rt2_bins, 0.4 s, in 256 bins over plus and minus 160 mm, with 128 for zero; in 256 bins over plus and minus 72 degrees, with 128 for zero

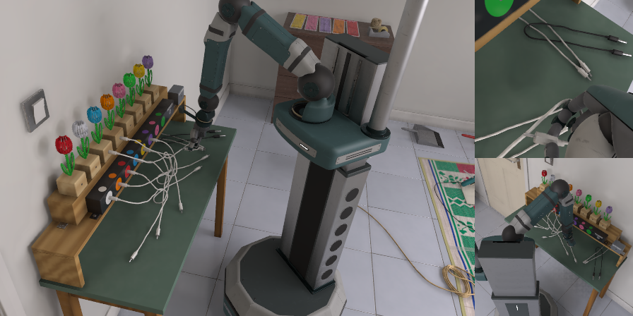R 333 -327 104, 52 29 -80, -50 -66 -56, 0, tips 16 35 106, 21 54 109, 6 45 63. Base. Camera 878 855 1040, -44 -68 -59, -86 50 7

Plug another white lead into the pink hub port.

0 166 82 165 140 135 117 255 128 127 129 128 129 129 128 128 128 128 128 128
